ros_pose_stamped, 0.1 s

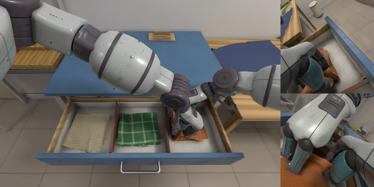R 576 -164 38, 1 22 -97, -2 97 22, 18, tips 21 42 152, 30 81 154, 6 79 154. L 480 -170 41, 0 22 -97, 0 97 22, 20, tips 21 -37 153, 30 -77 154, 6 -78 154. Base. Head 0 50. Camera 230 0 597, 64 0 -77, 0 -100 0
right_pose: {position: {x: 0.5765, y: -0.1642, z: 0.0377}, orientation: {x: -0.009, y: 0.994, z: 0.113, w: 0.004}}
right_gripper: {position: 0.0177}
right_thumb: {thumb_x: 0.0214, thumb_y: 0.0417, thumb_z: 0.1519}
right_index: {index_x: 0.0301, index_y: 0.0808, index_z: 0.1545}
right_middle: {middle_x: 0.0057, middle_y: 0.0790, middle_z: 0.1541}
left_pose: {position: {x: 0.4799, y: -0.1696, z: 0.0408}, orientation: {x: 0.000, y: 0.994, z: 0.113, w: 0.001}}
left_gripper: {position: 0.0198}
left_thumb: {thumb_x: 0.0213, thumb_y: -0.0370, thumb_z: 0.1530}
left_index: {index_x: 0.0300, index_y: -0.0768, index_z: 0.1539}
left_middle: {middle_x: 0.0056, middle_y: -0.0776, middle_z: 0.1539}
base: {forward: 0.0000, left: 0.0000, turn_left: 0.000}
head: {pan: -0.001, tilt: 0.874}

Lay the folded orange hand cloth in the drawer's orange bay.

right_pose: {position: {x: 0.5761, y: -0.1644, z: 0.0358}, orientation: {x: -0.010, y: 0.993, z: 0.113, w: 0.004}}
right_gripper: {position: 0.0362}
right_thumb: {thumb_x: 0.0214, thumb_y: 0.0277, thumb_z: 0.1539}
right_index: {index_x: 0.0301, index_y: 0.0846, index_z: 0.1545}
right_middle: {middle_x: 0.0057, middle_y: 0.0860, middle_z: 0.1541}
left_pose: {position: {x: 0.4803, y: -0.1702, z: 0.0400}, orientation: {x: 0.000, y: 0.994, z: 0.112, w: 0.001}}
left_gripper: {position: 0.0358}
left_thumb: {thumb_x: 0.0214, thumb_y: -0.0309, thumb_z: 0.1538}
left_index: {index_x: 0.0300, index_y: -0.0878, index_z: 0.1539}
left_middle: {middle_x: 0.0056, middle_y: -0.0876, middle_z: 0.1539}
base: {forward: 0.0001, left: -0.0001, turn_left: 0.000}
head: {pan: -0.001, tilt: 0.873}
